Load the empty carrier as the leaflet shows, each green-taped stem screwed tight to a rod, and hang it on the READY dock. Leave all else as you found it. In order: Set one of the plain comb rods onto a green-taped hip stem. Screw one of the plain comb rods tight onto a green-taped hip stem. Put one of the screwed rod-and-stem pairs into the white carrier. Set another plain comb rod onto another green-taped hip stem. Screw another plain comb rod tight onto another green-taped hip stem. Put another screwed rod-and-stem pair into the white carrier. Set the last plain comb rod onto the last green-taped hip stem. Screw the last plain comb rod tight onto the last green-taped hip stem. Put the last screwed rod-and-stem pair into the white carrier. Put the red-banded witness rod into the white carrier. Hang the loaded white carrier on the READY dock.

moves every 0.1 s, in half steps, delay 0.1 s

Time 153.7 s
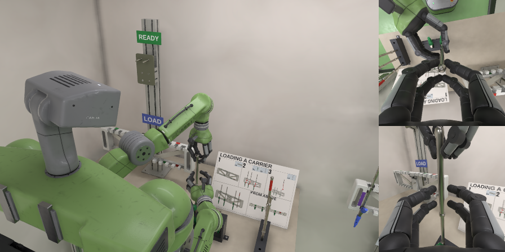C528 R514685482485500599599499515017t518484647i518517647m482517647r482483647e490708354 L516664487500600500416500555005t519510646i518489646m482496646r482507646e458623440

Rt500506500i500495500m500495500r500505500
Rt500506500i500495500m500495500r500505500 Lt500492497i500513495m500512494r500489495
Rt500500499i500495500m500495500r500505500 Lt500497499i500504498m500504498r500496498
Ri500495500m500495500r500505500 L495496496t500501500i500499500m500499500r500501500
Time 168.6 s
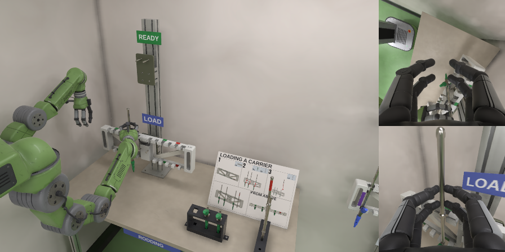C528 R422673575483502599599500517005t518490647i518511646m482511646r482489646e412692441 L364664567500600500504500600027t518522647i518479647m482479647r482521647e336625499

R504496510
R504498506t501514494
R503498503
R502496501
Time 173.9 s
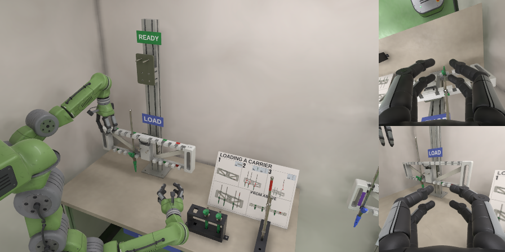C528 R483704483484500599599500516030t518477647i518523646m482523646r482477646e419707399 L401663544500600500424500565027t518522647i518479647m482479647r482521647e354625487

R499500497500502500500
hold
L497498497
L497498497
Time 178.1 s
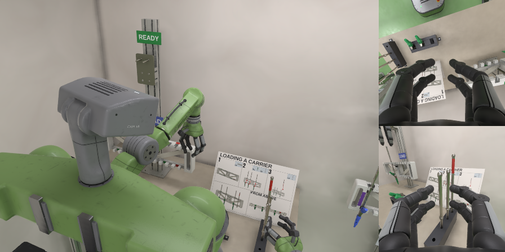C528 R590705438484500599599500516030t518477647i518523646m482523646r482477646e525708353 L507663500500600500423500564027t518522647i518479647m482479647r482521647e460624442

hold
hold
hold
R498498499
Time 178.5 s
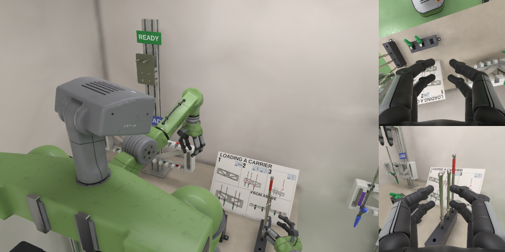C528 R590705438484500599599500516030t518477647i518523646m482523646r482477646e525708354 L507663499499600500423500564027t518522647i518479647m482479647r482521647e460624442

hold
hold
hold
R496512500
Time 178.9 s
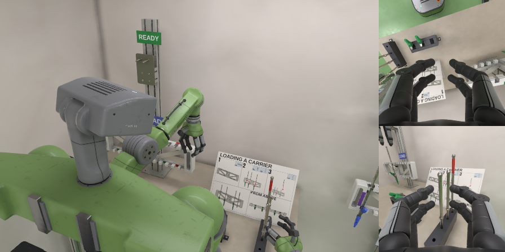C528 R590705438484500599599500516030t518477647i518523646m482523646r482477646e525708354 L507662499500600500423500564027t518522647i518479647m482479647r482521647e460624442

R497530503
R494550508
R491562511500502500500t500501500i500498500m500498500r500502500
R487562521t500503499i500495499m500496499r500504499
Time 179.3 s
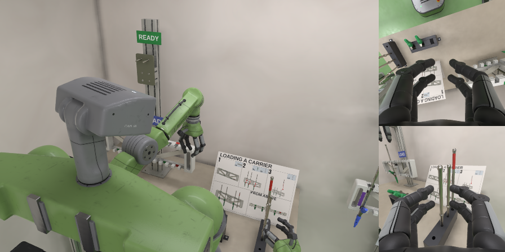C528 R589713439484500599599500516030t518477647i518523646m482523646r482477646e525708354 L507663499500600500423500564027t518522647i518479647m482479647r482521647e460624442

R488550530t500502500i500498500m500499500r500501500
R490528530i500498500m500499500r500501500
R492512525t500506499i500492498m500493498r500508498
R495502513t500501500i500499500m500500501r500500501
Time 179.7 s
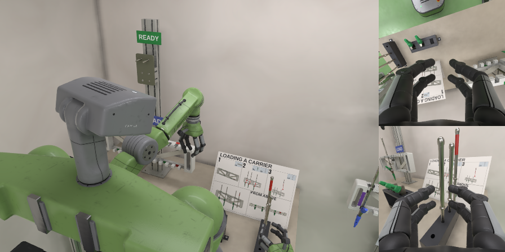C528 R587722445485500599599500515024t518479646i518520646m482521646r482479646e526709356 L507663499500600500423500564027t518522647i518479647m482479647r482521647e460624442

Rt500505498i500492498m500493498r500507498
R498496499t500498501i500503502m500502502r500498502
Ri500503501m500501501r500498501
hold
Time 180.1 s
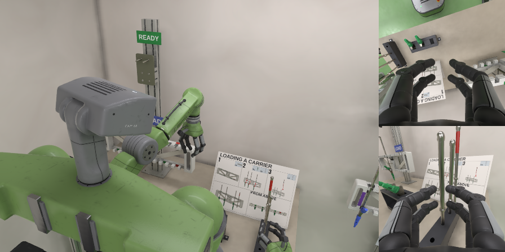C528 R587722447485500599599500515019t518482646i518517646m482518646r482482646e526709356 L507662499500600500423500564027t518522647i518479647m482479647r482521647e460624442

hold
R497498507
R496498516r500501500
R494500519
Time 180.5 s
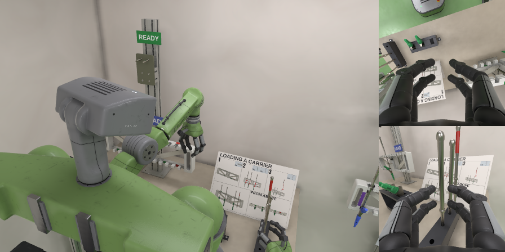C528 R587722448485500599599500515022t518481647i518519646m482519647r482481647e526709356 L507663499500600500423500564027t518522647i518479647m482479647r482521647e460624442

R493500517
R494498508
hold
Rr500499500
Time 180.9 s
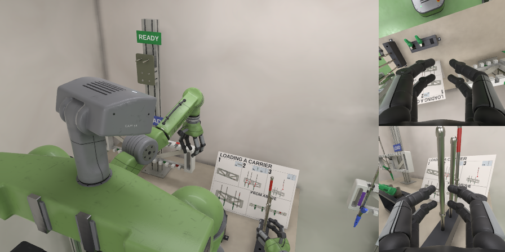C528 R587722451485500599599500515022t518481647i518519646m482519647r482482647e526709357 L507663499500600500423500564027t518522647i518479647m482479647r482521647e460624442

Rt500503500i500497500m500497500r500503500
R498498499t500505500i500495500m500495500r500505500
Rt500505500
Rt500505500i500495500m500495500r500505500
Rt500505500i500495500m500495500r500505500
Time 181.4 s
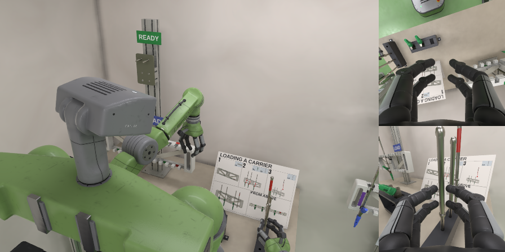C528 R587722451485500599599500515013t518486647i518515647m482515647r482486647e526709357 L507663499500600500423500564027t518522647i518479647m482479647r482521647e460624442

Rt500505500i500495500m500495500r500505500
Rt500503500i500498500m500498500r500502500
Rt500505498i500492497m500492497r500508497
Rt500510495i500485493m500485493r500515493
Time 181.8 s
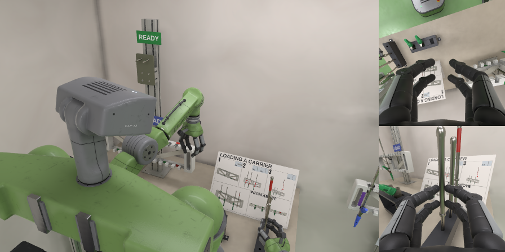C528 R587722451485500599599500515008t518489647i518513647m482513647r482488647e526709357 L507663499500600500423500564027t518522647i518479647m482479647r482521647e460624442

Rt500514493i500479490m500479490r500520490
Ri500480490m500480490
Rt500512494r500518491
hold
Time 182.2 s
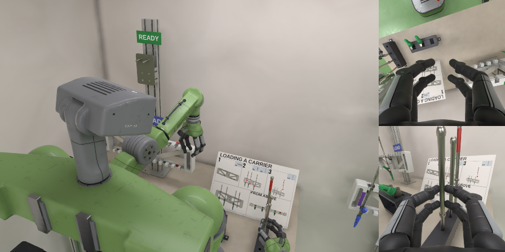C528 R587722451485500599599500515005t518490646i518512646m482511646r482490646e526709357 L507663499500600500423500564027t518522647i518479647m482479647r482521647e460624442

hold
R496482498
R496464498
R496444498
R498428499
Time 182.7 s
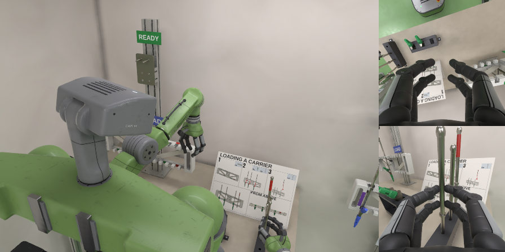C528 R587718451485500599599500515005t518490646i518511646m482511646r482490646e526708357 L507663499499600500423500564027t518522647i518479647m482479647r482521647e460624442

R496418498
R496414498
R494406500
R488398504
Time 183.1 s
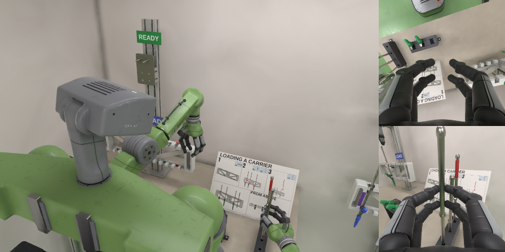C528 R586698451485500599599500515005t518490646i518511646m482511646r482490646e525707357 L507663499499600500423500564027t518522647i518479647m482479647r482521647e460624442

R475398509
R456404517
R437418526
R420436532
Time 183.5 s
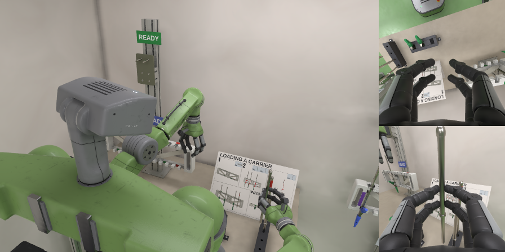C528 R580680454485501599599500515005t518490646i518511646m482511646r482490646e525705357 L507663499499600500423499564027t518522647i518479647m482479647r482521647e460624442

R409458536
R404476538
R401488541
R401496541
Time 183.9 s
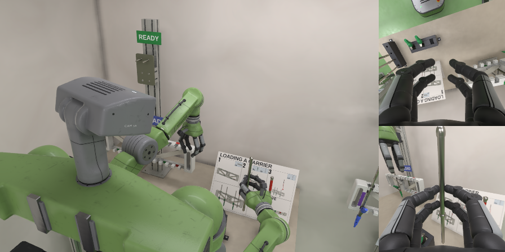C528 R561673462486500599599500514005t518490646i518511646m482511646r482490646e517705356 L507663499499600500423500564027t518522647i518479647m482479647r482521647e460624442

R401500541
R401500539
R410504534
R423508529
